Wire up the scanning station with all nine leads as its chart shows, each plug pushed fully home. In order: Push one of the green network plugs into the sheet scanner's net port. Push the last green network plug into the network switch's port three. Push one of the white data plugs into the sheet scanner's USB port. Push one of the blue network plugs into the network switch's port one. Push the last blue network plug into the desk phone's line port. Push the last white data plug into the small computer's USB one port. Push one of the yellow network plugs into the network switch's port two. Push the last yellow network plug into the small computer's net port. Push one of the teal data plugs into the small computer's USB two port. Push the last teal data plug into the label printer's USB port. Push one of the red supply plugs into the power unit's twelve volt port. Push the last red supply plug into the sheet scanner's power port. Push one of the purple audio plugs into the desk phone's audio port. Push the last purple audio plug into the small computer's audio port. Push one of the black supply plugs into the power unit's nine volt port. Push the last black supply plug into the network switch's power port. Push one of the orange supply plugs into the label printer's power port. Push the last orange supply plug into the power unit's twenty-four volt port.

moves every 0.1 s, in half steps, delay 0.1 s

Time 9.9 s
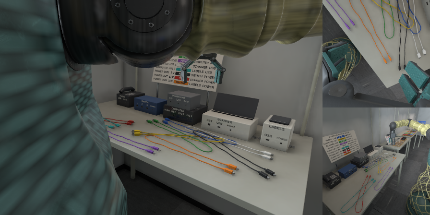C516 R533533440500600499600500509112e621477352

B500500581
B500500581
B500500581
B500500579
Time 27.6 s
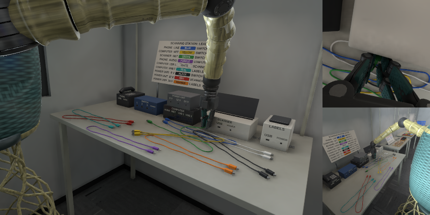C516 R562595501499600499579500439013e535467409

R499498502
R500498500e503506492
hold
hold
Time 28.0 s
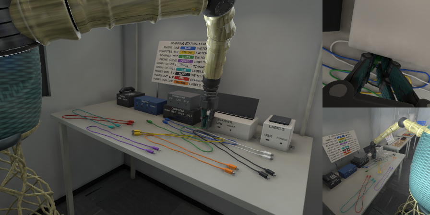C516 R562595501500600499579500439013e535467408

hold
R500498500500500500522
hold
hold
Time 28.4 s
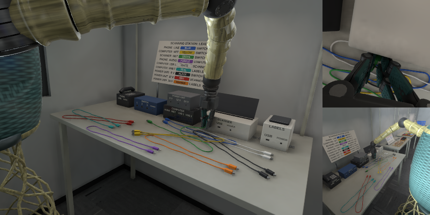C516 R562595501499600499579500439017e536468408

hold
R497498500
R497488500
R497474498
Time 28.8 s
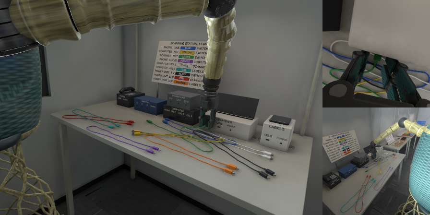C516 R562595501499600499579500439036e536467407

R489458491500498500500
R474448487500494500500
R446454501500480500500e495466483
R418470519500466500500e493476502
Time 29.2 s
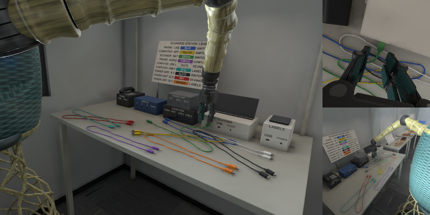C516 R559586499500600500581500442036e535461404

R403488535500454500500e490484523
R397496546498448499500e486490540
R393502548500446500500e485496547
R392502549500446500500e484498549
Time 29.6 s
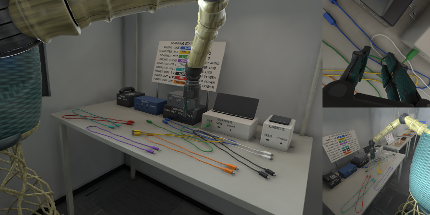C516 R538584507500600500596500474036e533457408

R393502548500446500500e483500550
R392502549500446500500e481504556
R396502548500448500500
R401502547502450501500
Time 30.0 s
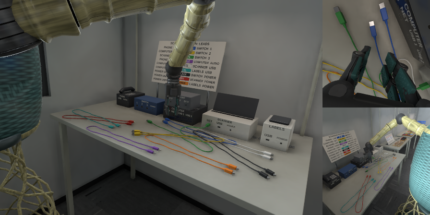C516 R515584518501600500599499514036e529457419

R411500542500454503500e479504549
R424500534500462500500e482508542
R440500527500470500500e487510533
R454500520502476501500
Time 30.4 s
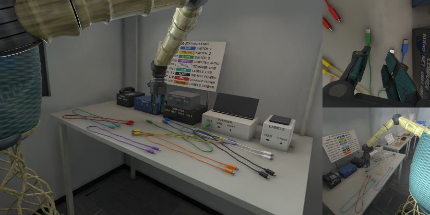C516 R497584526501600500590499544036e524457431

R469502514502484501500
R481500508500490500500
R491500505
hold
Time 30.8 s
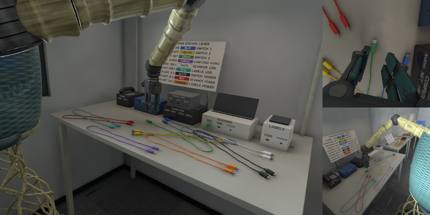C516 R491585529500600500584500554036e522458435

hold
R501498498
hold
hold
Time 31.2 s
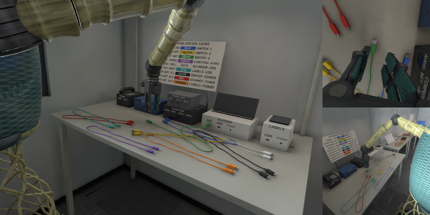C516 R491584529500600500584500554036e522458436

R499512494500496500492
R500524490500490500500
R501540486500484500500
R501550486500482500500e510534500
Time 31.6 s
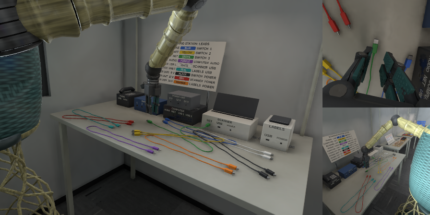C516 R491588527500600500581500558028e522459435

R500550487500486500500
R501542493500492500500
R500534497
R498530499
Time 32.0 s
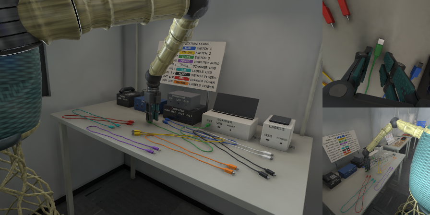C516 R491598525500600500576500565028e523466436

R500524500
R500518500
hold
hold
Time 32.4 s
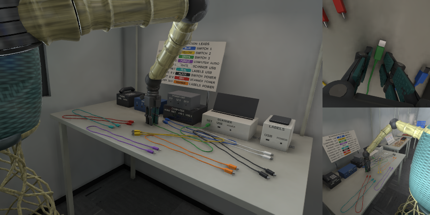C516 R491602525500600500576500565028e523468438

R499506502500500500473
hold
hold
hold
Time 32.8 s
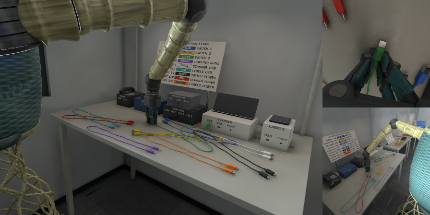C516 R491602525500600499576500565014e523468439

hold
hold
R500498500
R500486500e505498491
R499460502500502500500
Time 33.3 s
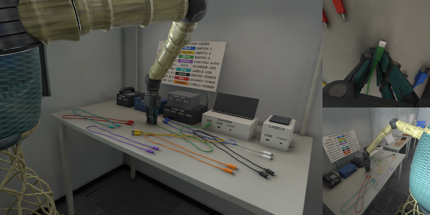C516 R491602525500600500576500565013e523468438

R496430502500504500500
R486420517500520500500e491450493
R471436536500546500500e478462518
R462460554499564502500e465472544
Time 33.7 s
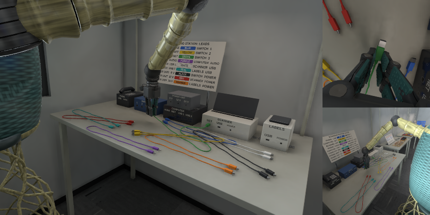C516 R489588528500600500583500556013e522461436

R459478562499570502500e458482556
R457490560500570500500e456488559
R457498558500570500500e453490559
R457500560502572501500e451494561
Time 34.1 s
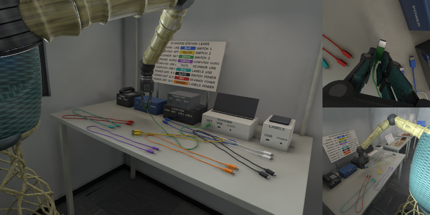C516 R481584540500600500600500507013e514457447

R457504563502572501500e450500560
R460514563500568500500e449510561
R467524561500564500500e450518560
R479534552502550501500
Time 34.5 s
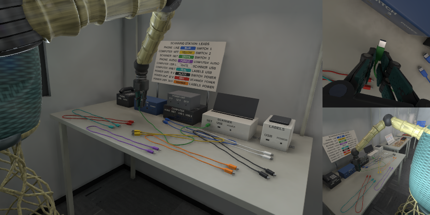C516 R472586554500600499590500456013e503457460

R491540537502530501500
R501538521501514498500
R506526512501504498500
R503514505
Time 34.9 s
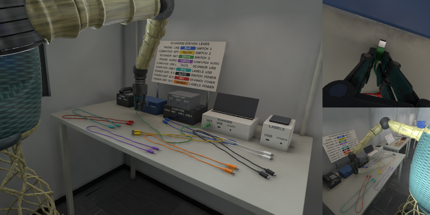C516 R471594561500600500579500439013e496463469

hold
hold
hold
R501500498
hold
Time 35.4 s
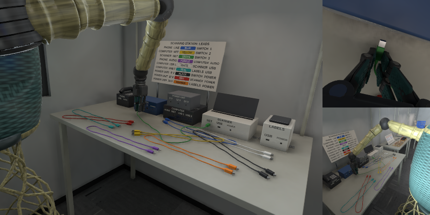C516 R471595561500600500579500439013e496464470

R501500498
hold
hold
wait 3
R506498505
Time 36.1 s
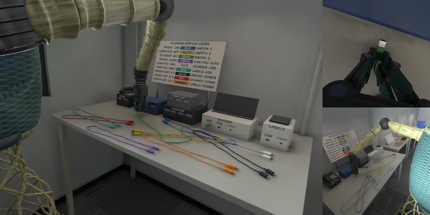C516 R472595561500600500579500439013e496464469

R513498510
R514500514e506516499
R513500516
R513500516
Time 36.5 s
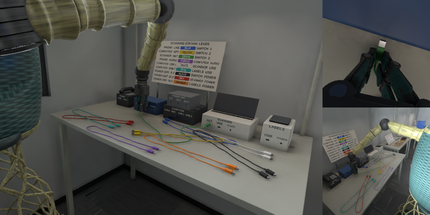C516 R474595563500600500579500439013e497466469

R509500515
R507500513
R510500513
R513500516
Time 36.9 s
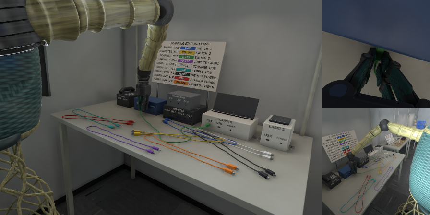C516 R476595566500600499579500439013e496468470

R513500516
hold
hold
R505500504
R503500500
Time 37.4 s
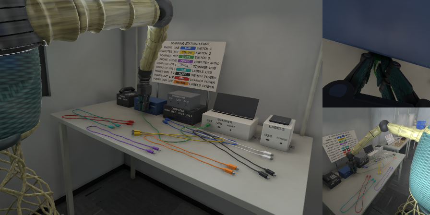C516 R477595567500600499579500439013e496470471

R501500498
hold
hold
hold
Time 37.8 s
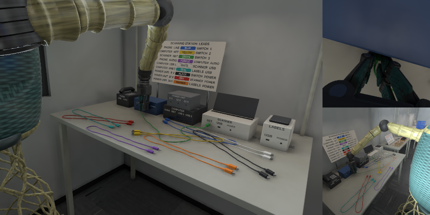C516 R477595567500600500580500439013e496469471

hold
R500500500500502500522
hold
hold
hold
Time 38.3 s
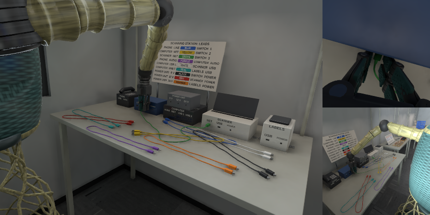C516 R477595567500600500579500439034e496469471

R497496500
R497484500
R498470496
R496452486e509466482
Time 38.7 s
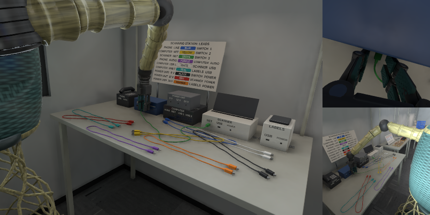C516 R477594567500600500579500439036e496468471

R498442473500502500500e516454470
R524442450500512500500e527440453
R552454429500522500500e540440437
R573474418499526502500e549456429
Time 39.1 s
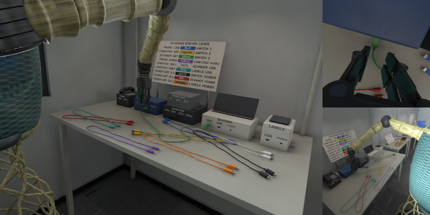C516 R478583561500600500577500436036e499458464

R586492415499528502500e550470427
R590498416499530502500e548474426
R589500417497530500500e544478428
R590500416498530499500e542482428
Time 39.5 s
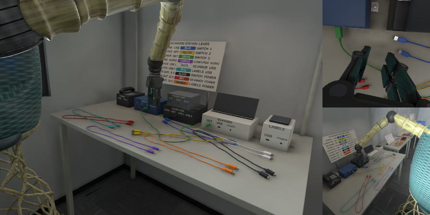C516 R495580543500600501562501421036e510449448

R590500416498530499500e540484427
R589498417500530500500e537484427
R589500417499530502500e534488428
R589500417497528500500e532492428
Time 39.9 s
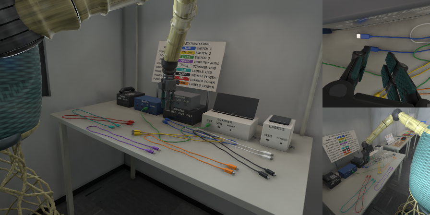C516 R514580525500600501542501409036e519445432

R589500417498528499500e529492428
R589500417500530500500e526492429
R589498417500530500500e524496427
R587500416498530499500e523500429
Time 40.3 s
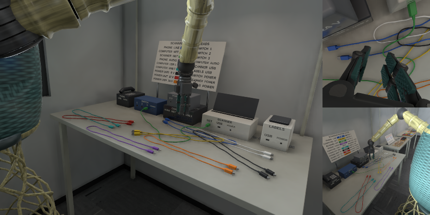C516 R534580507500600501522501402036e525444416

R589498417498530499500e519500431
R589498417500530500500e518502432
R589500417500530500500e517506434
R587498419498530499500e515508436
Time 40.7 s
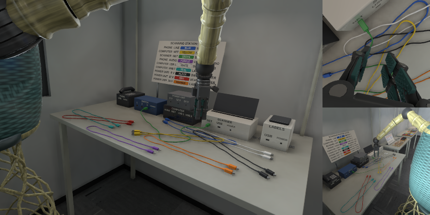C516 R553580489499600501499501400036e530444400

R588500419498528499500e514510437
R589500417498528499500e512510443
R589500417498530499500e511512445
R589498417500530500500e510516446
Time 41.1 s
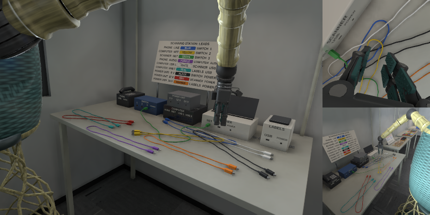C516 R572580471500600500477500403036e533446386

R587498419500530500500e508518448
R587498419498530499500e509520453
R583500421498528499500e508520461
R576502427498526499500e506520467
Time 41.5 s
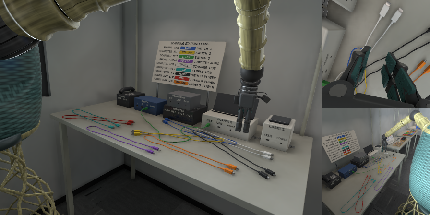C516 R591580453499600500456500410036e535450374

R565506437498522499500
R551512451498518499500
R537516466501512498500
R519518482501506498500
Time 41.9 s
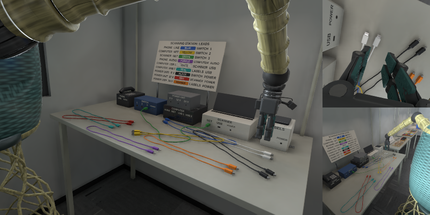C516 R606581439499600500441500419036e537455369

R507514495
R499508502498500499500
hold
R497498500
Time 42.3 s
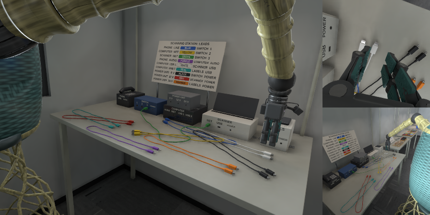C516 R609585437500600500439500421036e538458369

hold
R499498502
hold
R496498505
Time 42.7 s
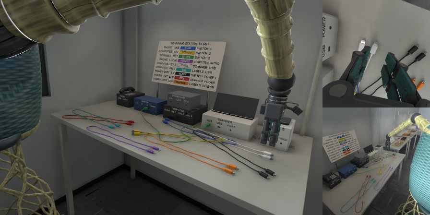C516 R609585437500600500439500421036e537457369

R495496503
hold
R498498499
hold
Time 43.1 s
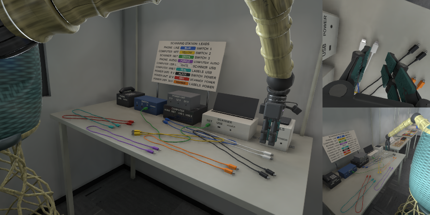C516 R608584437500600500439500421036e537457369

R498500499500500500495
R498506503500502500500
R495516506500504500500
R492532514500508500500e506520515
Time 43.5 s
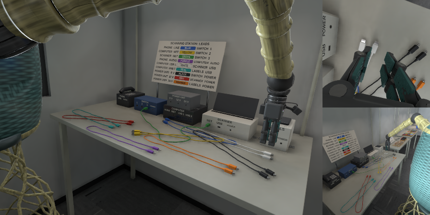C516 R608585437500600500439500421031e537457370

R489548520500510500500
R491550518500510500500
R494542511
R496534505
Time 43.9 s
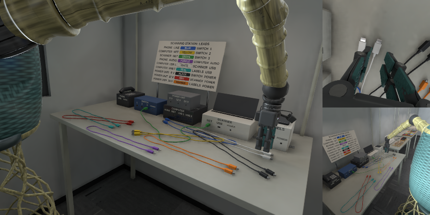C516 R606594440499600500434499425031e539462375

R499530502
R497528500
R498522503
R499512502
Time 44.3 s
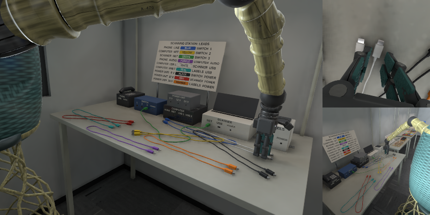C516 R606602441499600500433499426031e540466378

R499506502
hold
hold
R499506502501500498469
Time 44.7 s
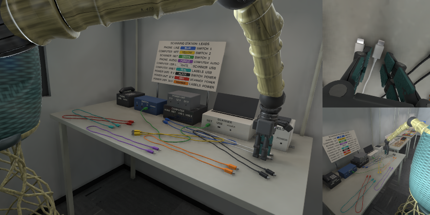C516 R606602441500600499433499425031e540467379

hold
hold
hold
R502502501
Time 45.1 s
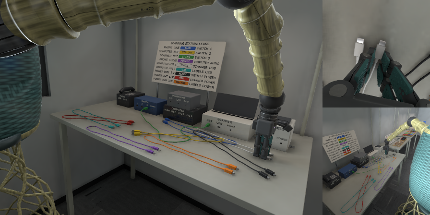C516 R606603441500600500433500425016e540467379

R500492500e502500488
R500474500
R500440500
R495418503500494500500
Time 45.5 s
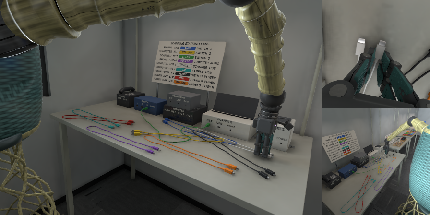C516 R606599441500600500433500425016e540466377

R483418518500472500500
R473434534499448502500e492474484
R468460544497436500500e497490495
R467482545499430502500e500502503
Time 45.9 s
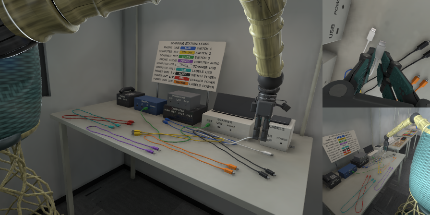C516 R602584446500600500455500411016e537457373

R465494547500428500500e501504508
R463496550500428500500e501506511
R457498550500430500500e502506514
R456498552500430500500e500504516
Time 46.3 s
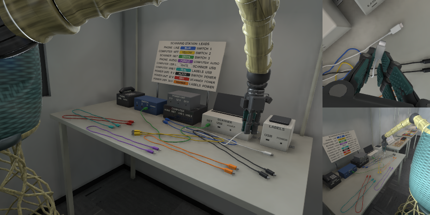C516 R595582456500600500508500400016e538457374

R448500556501430498500e501504518
R440500560500434500500e500502523
R438498558500444500500e499500527
R438498555502456501500e498496529
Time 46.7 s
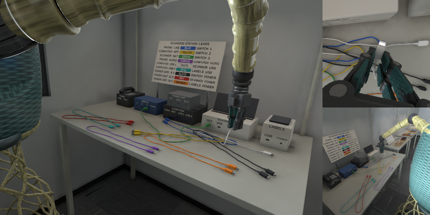C516 R584582468500600500555500416016e538458379

R438502553502466501500e498498529
R441508552500472500500e497500536
R452526554500476500500e498512547
R466540555500480500500e500524554
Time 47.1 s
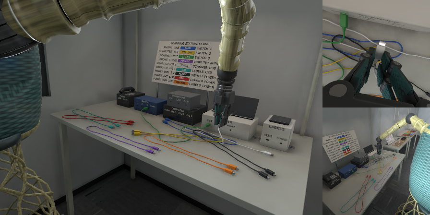C516 R571584479500600500574500433016e537457386

R486546543500488500500
R502544530
R508530516503500500500
R505516509
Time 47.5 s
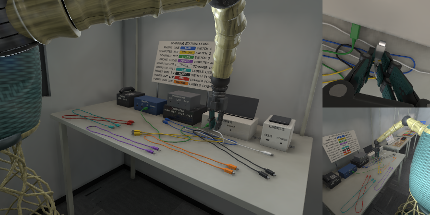C516 R569593488499600500579500439016e537463397

R502504504
hold
hold
R500500500
hold
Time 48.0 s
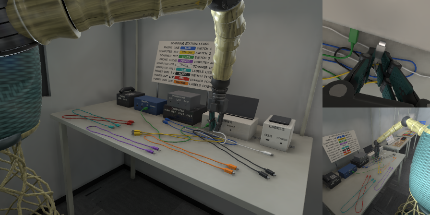C516 R570595489500600500579500439016e537465398

R498500499
hold
hold
R502500501
R505500504
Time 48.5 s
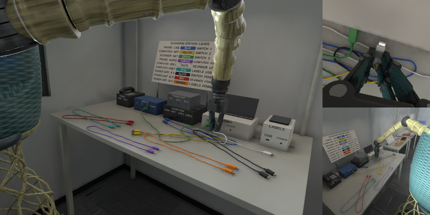C516 R570595488500600500579500439016e537465398

R505500507
R505500509
R505500509
R505498509
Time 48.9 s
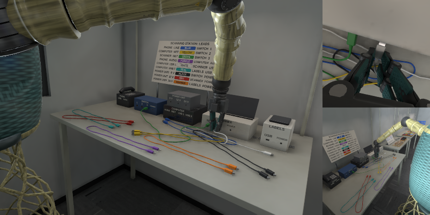C516 R571595490500600500579501439016e537466399

R507498511
R510500513
R510500516
R510500516
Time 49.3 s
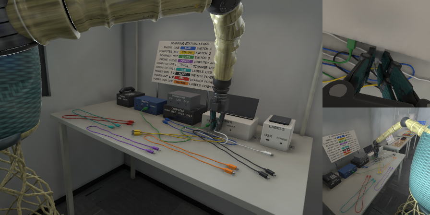C516 R572595491499600500579501439016e537467401

hold
hold
R502500504501500498500e501502496
R500500500e502502491
